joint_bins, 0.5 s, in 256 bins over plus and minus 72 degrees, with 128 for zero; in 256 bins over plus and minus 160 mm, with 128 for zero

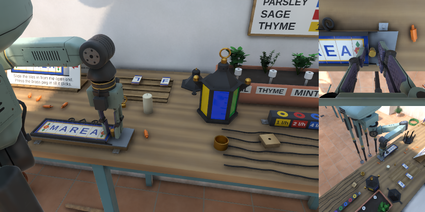R joints -49 98 74 141 73 93 -91, 494 -117 43, 0 0 -100, -6 -100 0, 27. Torso joints 618. Base. Camera -25 -342 482, 82 12 -55, 13 -99 -3

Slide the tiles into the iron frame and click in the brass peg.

128 130 123 127 123 130 128 145 128 128 128 128
